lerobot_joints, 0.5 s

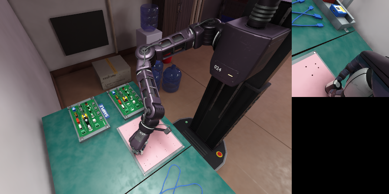R joints 76 22 -104 89 39 -54 74, 556 4 29, 0 0 -100, 97 25 0, 6, tips 13 24 104, 13 50 106, 5 37 60, -8 34 54, -18 33 49. Torso joints 630. Base. Camera 682 225 640, -39 -57 -73, -83 56 1
{"j1.pos": 76.0, "j2.pos": 22.1, "j3.pos": -104.2, "j4.pos": 88.5, "j5.pos": 39.1, "j6.pos": -54.4, "j7.pos": 74.3, "grip.pos": 8, "thumb_x.pos": 12.7, "thumb_y.pos": 24.3, "thumb_z.pos": 104.4, "index_x.pos": 13.4, "index_y.pos": 50.0, "index_z.pos": 105.7, "middle_x.pos": 5.5, "middle_y.pos": 36.6, "middle_z.pos": 60.5, "ring_x.pos": -8.1, "ring_y.pos": 34.2, "ring_z.pos": 53.6, "little_x.pos": -17.8, "little_y.pos": 32.8, "little_z.pos": 48.9, "t1.pos": 630.4, "forward.pos": 0.0, "left.pos": 0.0, "turn_left.pos": 0.0}

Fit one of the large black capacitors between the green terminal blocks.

{"j1.pos": 81.5, "j2.pos": 30.6, "j3.pos": -104.1, "j4.pos": 99.9, "j5.pos": 42.2, "j6.pos": -57.2, "j7.pos": 73.6, "grip.pos": 0, "thumb_x.pos": 13.7, "thumb_y.pos": 36.2, "thumb_z.pos": 101.0, "index_x.pos": 15.1, "index_y.pos": 39.1, "index_z.pos": 101.6, "middle_x.pos": 5.5, "middle_y.pos": 36.5, "middle_z.pos": 56.2, "ring_x.pos": -8.1, "ring_y.pos": 34.2, "ring_z.pos": 51.1, "little_x.pos": -17.3, "little_y.pos": 32.8, "little_z.pos": 45.5, "t1.pos": 631.2, "forward.pos": -0.1, "left.pos": 0.1, "turn_left.pos": 0.0}
